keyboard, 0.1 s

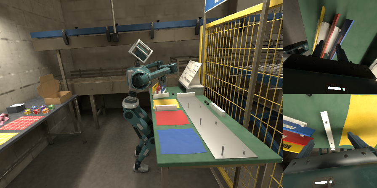R 211 432 1590, 0 100 0, 23 0 -97, 110. L 220 405 1880, -1 100 -1, 98 1 -21, 42. Base. Camera 559, -2 30 95, 100 7 0

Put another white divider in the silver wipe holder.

R> a1 f3 x39
